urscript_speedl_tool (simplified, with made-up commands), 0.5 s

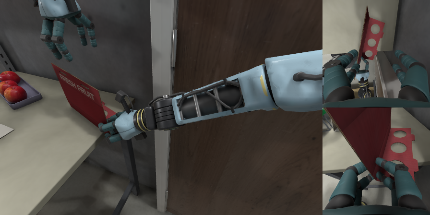R -165 342 338, -83 49 26, 37 14 92, 0, tips 19 -6 131, 19 5 129, -19 6 130, -19 -6 130. L -237 137 450, 4 99 9, 38 -10 92, 79, tips 19 48 131, 19 -48 131, -19 -48 131, -19 48 131. Base. Head 7 37. Camera 374, 0 61 79, 100 0 0

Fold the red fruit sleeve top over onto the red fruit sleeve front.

right: speedl(in_tool([0.002, 0.045, -0.003, -0.52, 0.00, -0.91]), a=5)
right: rq_move(255)
right: set_thumb([0.000, 0.000, 0.000])
right: set_index([0.000, 0.000, 0.000])
right: set_middle([0.000, 0.000, 0.000])
right: set_ring([0.000, 0.000, 0.000])
left: speedl(in_tool([-0.002, 0.001, 0.000, 0.00, 0.00, 0.00]), a=5)
left: rq_move(73)
left: set_thumb([0.000, 0.000, 0.000])
left: set_index([0.000, 0.000, 0.000])
left: set_middle([0.000, 0.000, 0.000])
left: set_ring([0.000, 0.000, 0.000])
set_base([0.000, 0.000, 0.000])
set_head([0.00, 0.00])
